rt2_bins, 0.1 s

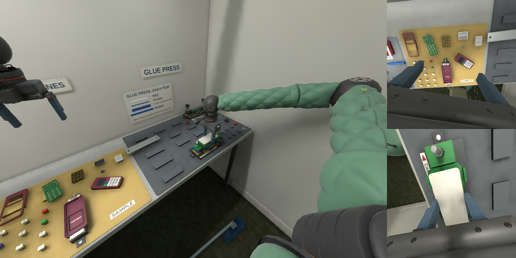R 643 -336 73, 0 0 -100, 95 30 0, 50. L 677 299 322, 0 0 -100, 0 -100 0, 110. Base. Camera 142 -34 550, 75 -31 -59, -38 -92 0

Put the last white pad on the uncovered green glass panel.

0 128 128 128 128 128 128 108 128 128 128 128 128 128 0 128 128 128
